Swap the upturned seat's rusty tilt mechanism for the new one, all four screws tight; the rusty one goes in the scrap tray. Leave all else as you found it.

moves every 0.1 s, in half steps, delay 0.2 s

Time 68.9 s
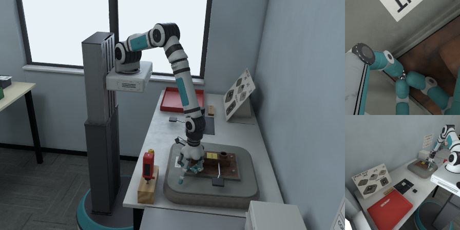C527 R534719539500600500599500486008t500488632i611464631m507510632r493510632l388463630e497573584

Ri499500501l501500501
R499500502i498500501
Ri498501502
hold
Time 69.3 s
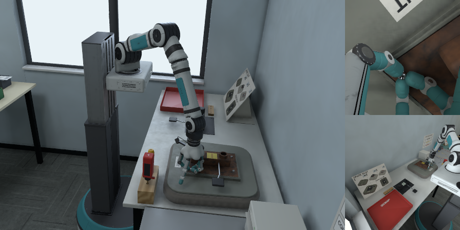C527 R534719539500600500599500486008t500488632i611464631m507510632r493510632l391465633e497573584

Ri497501502l501500500
Ri499500501
R499498502
R499496502i498501502l502501502
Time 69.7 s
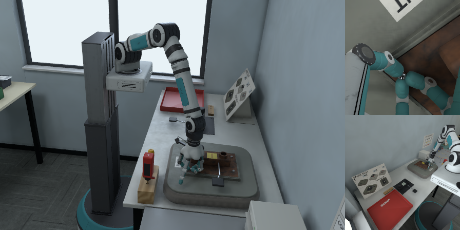C527 R534719539500600500599500486008t500488632i608465633m507510632r493510632l392464633e497573584

R499492502i500501500
R499490502m500499499
R499488502i501500499
R497488503i498500501
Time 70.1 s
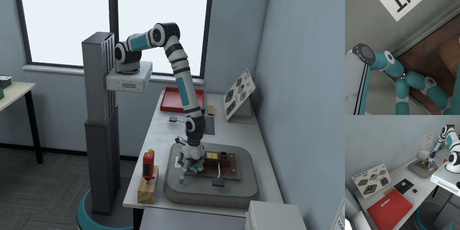C527 R534718539500600500599500486008t500488632i608465634m507510632r493510632l393465634e497572584

R497486503
R497480503
R499460504
R501438511500502500500
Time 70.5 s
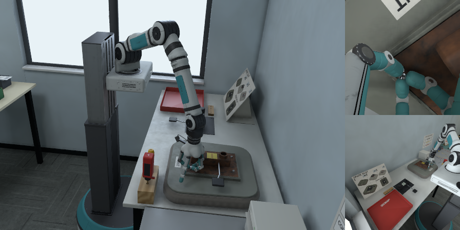C527 R534716539500600500599500486008t500488632i606465635m507510632r493510632l394465635e496571585

R505418528
R510408550500502500500
R516412571502506501500
R521428586502508501500
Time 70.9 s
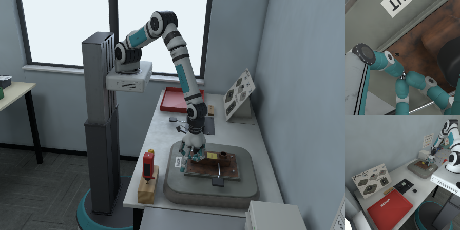C527 R535702543500600500599500485008t500488632i606465635m507510632r493510632l394465635e494562590

R522448598500508500500
R523464606500510500500
R525480610502510501500
R528490613502512501500
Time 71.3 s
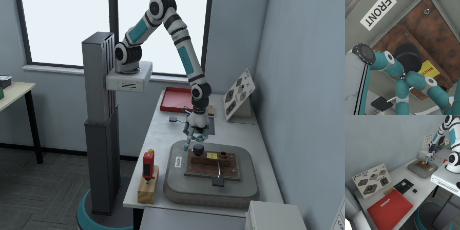C527 R540688562500600499598500479008t500488632i606465635m507510632r493510632l394465635e492548604

R526496614501512498500
R525498613501514498500
R526500611500514500500
R526500611500514500500t500501499i500500501m499500500
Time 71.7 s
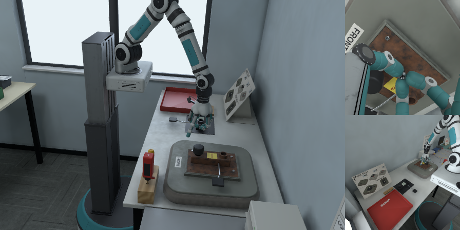C527 R546687586500600499595500470008t500488632i606465635m507510632r493510632l394465635e494542616

R526498611501516498500
R526498611501516498500
R526498611503516500500i500500499
R526500611503516500500i502500498
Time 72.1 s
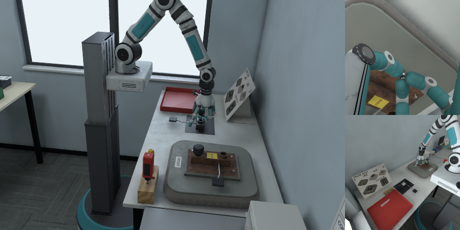C527 R552687610500600498591500459008t500488632i606465635m507510633r493510632l394465635e496540628

R528500613501516498500i501500499
R528500613501516498500i500500501
R526498611501516498500
R527498610501516498500
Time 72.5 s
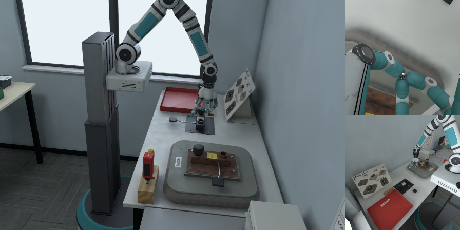C527 R558687634500600498586499449008t500488632i607465634m507510633r493510632l394465635e499540639

R527498610503516500500i500500499
R525498610503516500500
R526498609501516498500i500500499r501499499
R527498610501516498500
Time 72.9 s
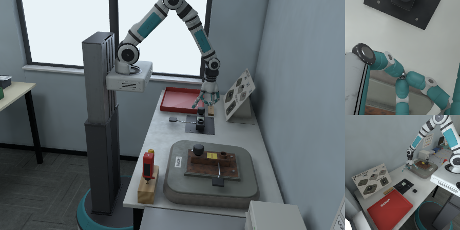C527 R563687658499600499579500439008t500488632i606466635m507510633r493510632l394465635e502542651

R527498610503514500500
R526498611502514501500
R526498609500512500500
R526502609501512498500
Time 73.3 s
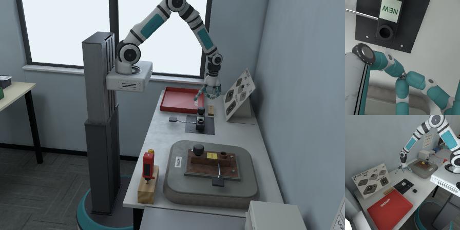C527 R570687682500600499571499430008t500488632i606466635m507510633r493510632l394465635e505546662

R524512607501512498500
R524528604501510498500
R523548596501508498500
R520566585503508500500
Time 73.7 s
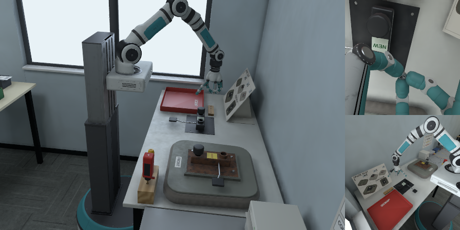C527 R575689706499600498565499424008t500488632i606466634m507510633r493510632l394465635e509554674

R517582570503506500500
R513594556501504498500
R508602541
R506602526
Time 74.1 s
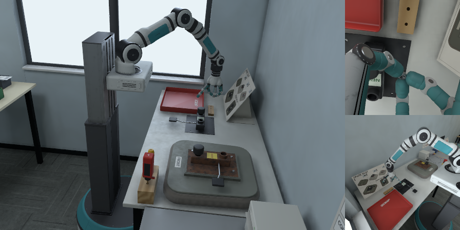C527 R580704724499600498560499420008t500488632i606466634m507510633r493510632l394465635e515570685

R504586514
R500562503501502498500
R498532499
R497510497501500498500
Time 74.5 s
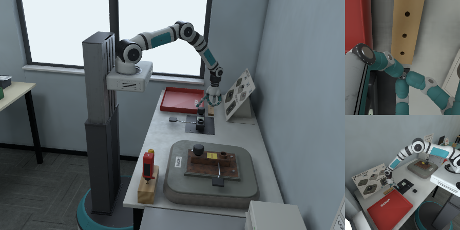C527 R581724730499600498560499420008t500488632i606466634m507510633r493510632l394465635e520588692

R498498499
hold
hold
hold
R498498496
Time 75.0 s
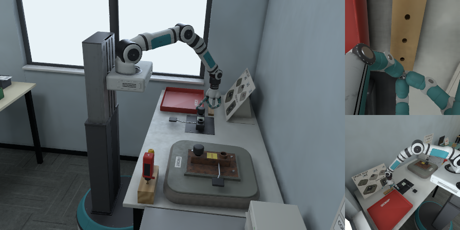C527 R581727730500600498559499420008t500488632i606466634m507510633r493510632l394465635e521592692

R498498493
hold
hold
Ri500500501m499499499r502500500
hold
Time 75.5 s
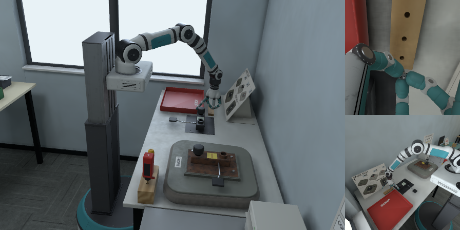C527 R581727729500600498559499420008t500488632i606466634m507510633r493510632l394465635e521591692

R497504500
R497518500503500500500
R496526499504500498500
R497524497
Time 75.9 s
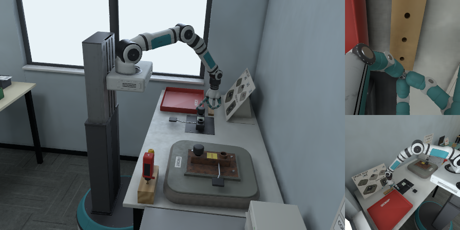C527 R581728729500600499559499420008t500488632i606466635m507510633r493510633l394465635e521592692

R497518500
R497514500
R498508499i500500499r500499498
R498504499
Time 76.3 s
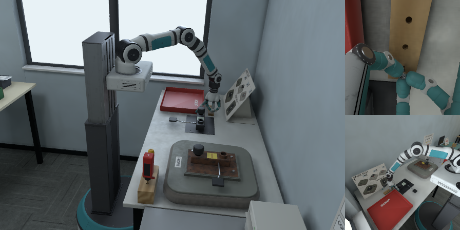C527 R581734730500600500559500420008t500488632i606466635m507510633r493510633l394465635e522596692

R498502499
hold
hold
Rt500500501i500500501r501499500
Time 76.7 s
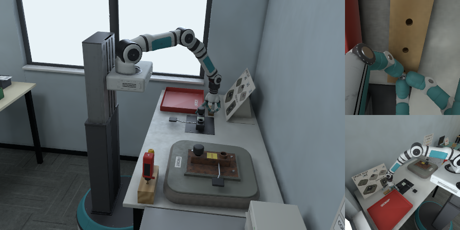C527 R581735730500600500559500420008t500488632i605466635m507510632r493510632l394465635e522597692

Rt500500501i500500501m500499500r501500500
Rt500500499i499500500m500501500r500501500
Rt500499499i500500499r499501500
Ri500500499m501501500
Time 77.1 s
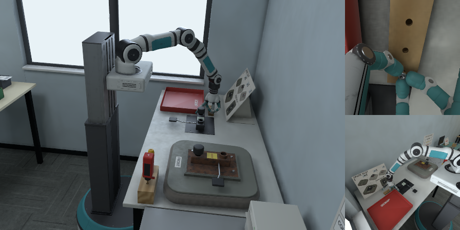C527 R581735730500600500559500420009t500488633i606465635m507510633r493510632l394465635e522597693

Rt500498500m501501500r499501500
Rt500496500i502499499m502503500r498503500l498499498
Rt500496500i504499498m502503500l496499496
Ri505498496m502503500l495498496
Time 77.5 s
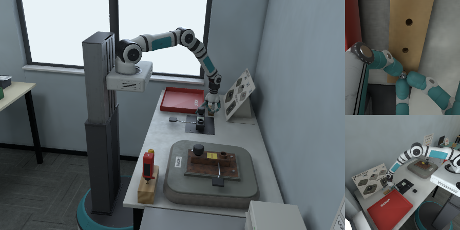C527 R581735730500600500559500420012t500486632i606466634m508511633r492511632l394465635e522597692

Ri504499497l495499496
Rl497499497
R497492497i504499496
R497488497i502499498l499500499
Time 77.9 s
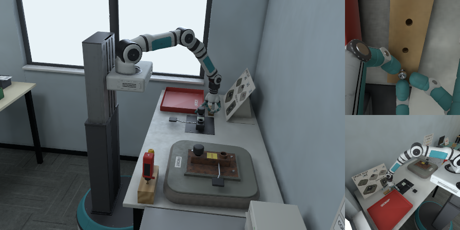C527 R581735730500600500559500420019t500483632i610464632m510514633r490514632l388464630e522597692

R498482499i502499498
R500474497
R500456494500504500500i501500499
R497440485502508501500
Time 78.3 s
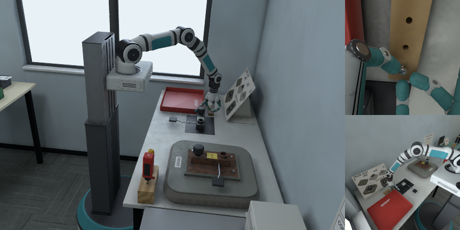C527 R581733730500600500559500420019t500483632i612463630m510514633r490514632l387464629e522596692

R498424459502516501500
R500420432499524502500
R503428410499530502500
R502442399499532502500
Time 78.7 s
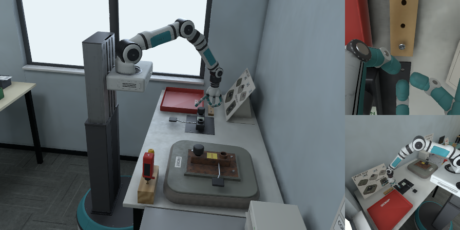C527 R581719724500600501552501415019t500483632i613464629m510514633r490514632l387464629e520585689

R501456391499534502500
R502464389499538502500
R502472386499540502500
R503476385499542502500
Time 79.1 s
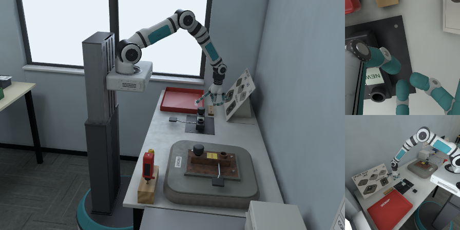C527 R582708702499600501530501404019t500483632i613464629m510514633r490514632l387464629e519570677

R502482383497542500500
R502484383497542500500
R502488383499542502500
R502490383499542502500
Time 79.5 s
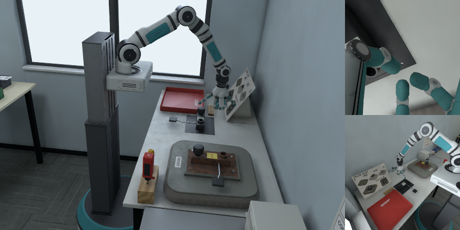C527 R583704678499600500499500400019t500483632i613464629m510514633r490514632l387464629e520563664

R502492383497542500500
R502494383498540499500
R502496383500538500500
R502498383499536502500
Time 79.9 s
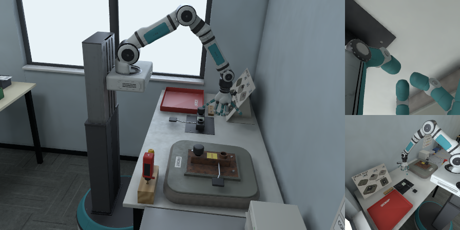C527 R584702653498600500468500405019t500483632i613464629m510514633r490514632l387464629e520561651

R502500383497534500500
R502502383497530500500
R502502383500526500500
R502504383500522500500
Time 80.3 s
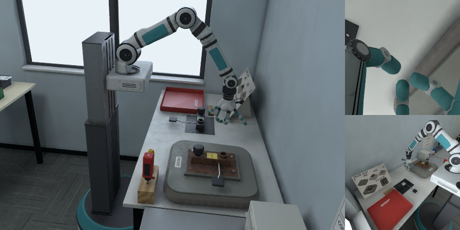C527 R585702628498600500444499417019t500483632i613464629m510514633r490514632l387464629e520562638

R502506383
R501508385497504500500
R502508383
R501510385
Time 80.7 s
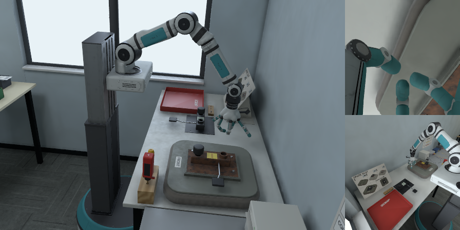C527 R586704603498600501434499425019t500483632i613464629m510514633r490514632l387464629e520566625

R502512386
R503514392
R501516412
R499516439
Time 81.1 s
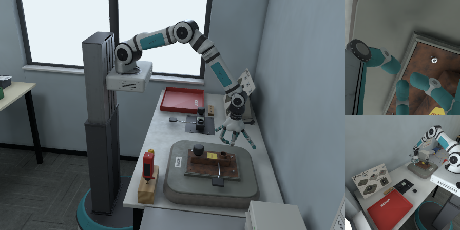C527 R587706578498600500434499425019t500483632i613464629m510514633r490514632l387464629e520574613

R499508470
R498500490
hold
R499498502
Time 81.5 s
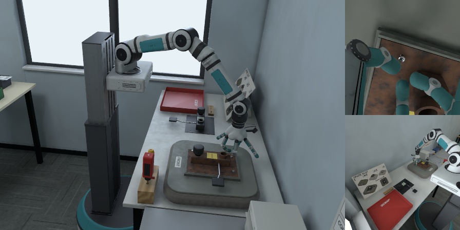C527 R587709567498600500434499425019t500483632i613464629m510514633r490514632l387464629e520581605

R500502503
R500520503500500497500
R499536504501500496500
R499540504501500496500
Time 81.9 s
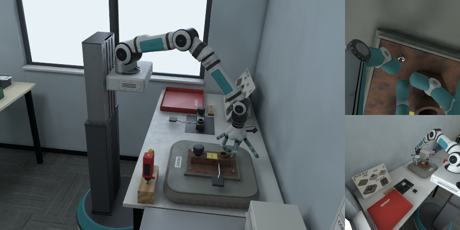C527 R587710567498600500434499425019t500483632i613464629m510514633r490514632l387464629e520581605

R500530503
R499522502
R497514500
R497506500
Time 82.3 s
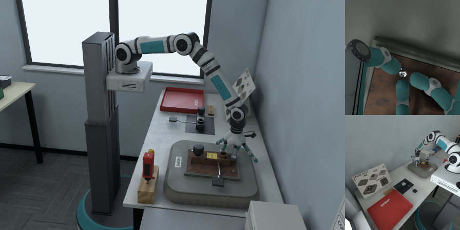C527 R587718568500600500434500425019t500483632i613464629m510514633r490514632l387464629e521586605

hold
Rr499501501
Rt500499501
Rt500501501m499499501r500499501
Rt500504501m498497501r502497501
Rm497496500
Rt500505500m497496500r503496500
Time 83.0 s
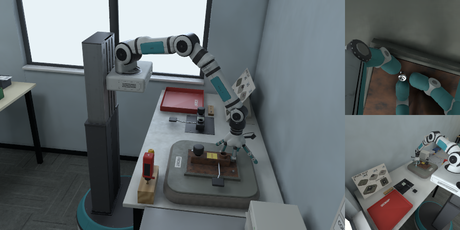C527 R587719568500600500434500425018t500483632i613464629m510514632r490514632l387464629e521587604

Rt500505500m497496500r503496500
Rt500505500m497496500r501500500
Rt500500499m500500499r501500499
Rt500500498i497501502m500499498r501499498l503501503
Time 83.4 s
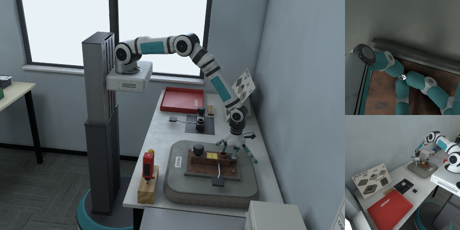C527 R587719568500600500434500425008t500489633i613464629m507510633r493510633l387464629e521587604

Ri496501503r501498499l505501504
Ri495501504m499500500l505501504
Rt500501500l504501503
hold
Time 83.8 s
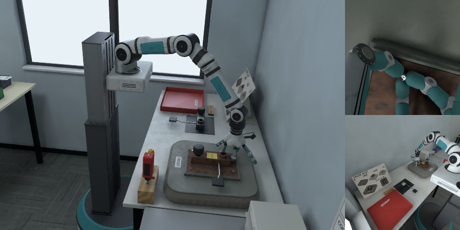C527 R587719568500600500434500425008t500488632i609464632m507509632r493510632l391465632e521587604

Ri498501502l502501502
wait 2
R499498502
R499494502
R499492502
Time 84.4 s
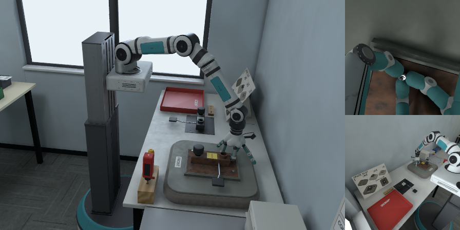C527 R587719568500600500434500425008t500488632i606465635m507510632r493510632l394466635e521587604

R499490502
R499488502
R497484500
R499480502
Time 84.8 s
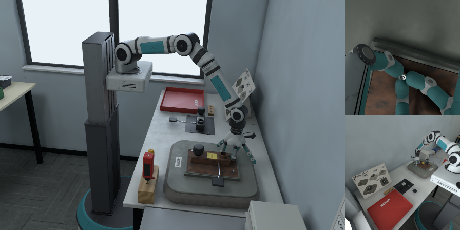C527 R587718568500600500434500425008t500488632i606466635m507510633r492510633l394466635e521586604

R498468512500496500500
R498460527500488500500
R496462557500478500500
R494470587500470500500
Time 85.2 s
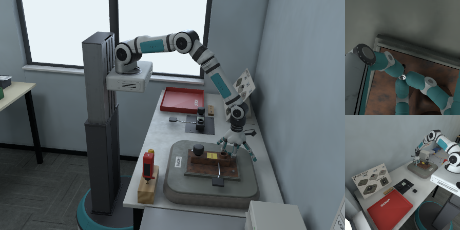C527 R587714569500600500435500424008t500488632i606466635m507510633r492510633l394466635e521583605

R494480605500462500500
R496488610500456500500
R496496610500450500500
R495500608500448500500
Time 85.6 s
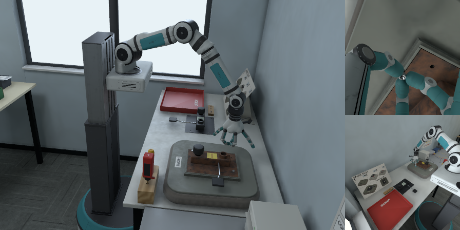C527 R587708585501600500452500412008t500488632i606466635m507510633r492510633l394466635e520573614

R495502608500446500500
R493504610500442500500
R495504608500440500500
R495506608500438500500
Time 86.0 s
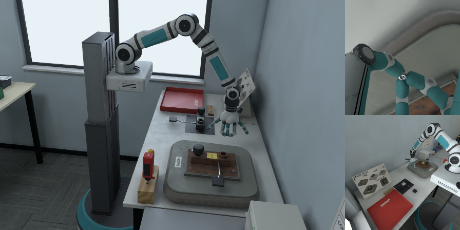C527 R586708608501600499489499401008t500488632i606466635m507510633r492510633l394466635e521567626

R495508608500436500500
R496508607500434500500
R496508607500432500500
R496510607501432498500
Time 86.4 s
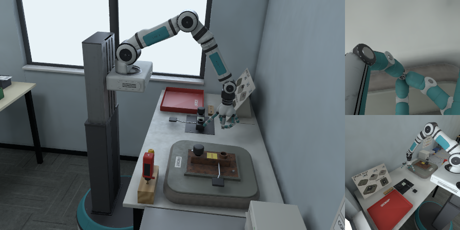C527 R585709632501600499535499406008t500488632i606466635m507510633r492510633l394466635e523566639

R493512607503432500500
R494512605502434501500
R496512607500434500500
R496512607501434498500
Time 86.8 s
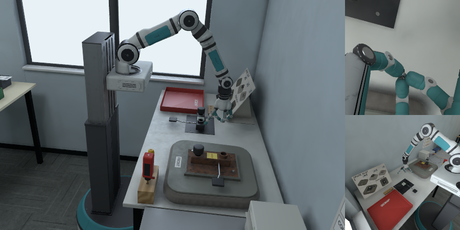C527 R584712656502600499576498435008t500488632i606466635m507510633r492510633l394466635e524567652

R494512605501434498500
R496514604500436500500
R494514605500438500500
R494516605501440498500
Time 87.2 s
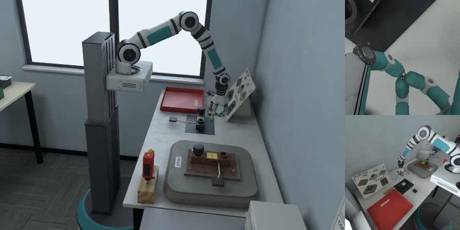C527 R584715679502600500598498479008t500488632i606466635m507510633r492510633l394466635e524570664

R494516605501444498500
R494516605502448501500
R496516604502450501500m500499499r502499498
R496518604501454498500
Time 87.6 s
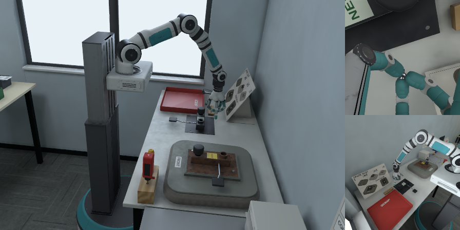C527 R583719702502600500597498524008t500488632i606466635m507510633r492510633l394466635e523576677

R496520604501458498500
R495522598501462498500
R496520578503472500500
R496516554503482500500
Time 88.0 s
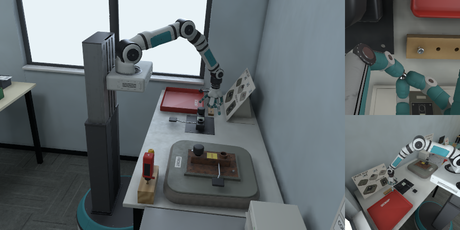C527 R582723725501600501583499556008t500488632i606466635m508510632r493510632l394466635e521586689

R496508526
hold
hold
hold
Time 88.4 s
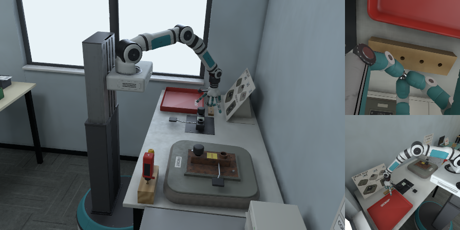C527 R582727738501600501574498568008t500488632i606466635m508510632r493510632l394466635e520594695

R500514497499500502500
R500528497496500502500
R498530496
R498520499
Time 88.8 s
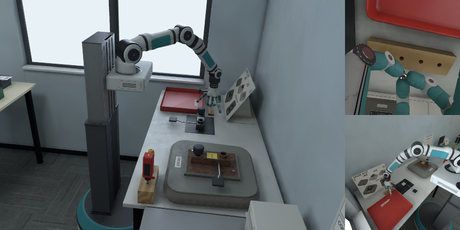C527 R582728738501600501574498568008t500488632i606466635m508510632r493510632l394466635e520595695

R497514497m498499499r500499499
R498510499
R498506499
R497504497
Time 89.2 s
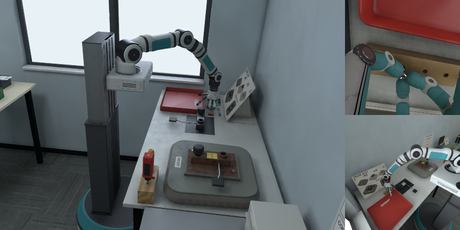C527 R582734737500600500574500568008t500488632i606466635m508510632r493510632l394466635e520601696

R497502497
hold
hold
hold
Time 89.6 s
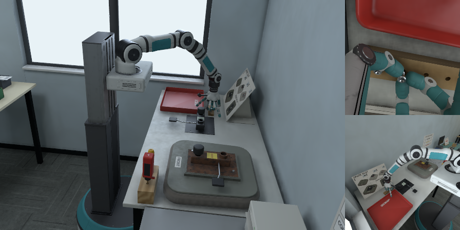C527 R582735737500600500574500568008t500488632i606466635m507509632r492510632l394466635e520602696

R498496499m500499500r501499500
R498494499
R496494499
hold
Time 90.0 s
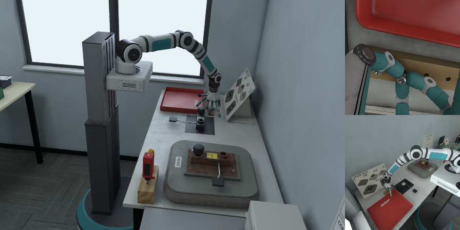C527 R582735737500600500574500568007t500489632i606466635m506509632r493510632l394466635e520602696

R496498499
hold
hold
hold
R494498495
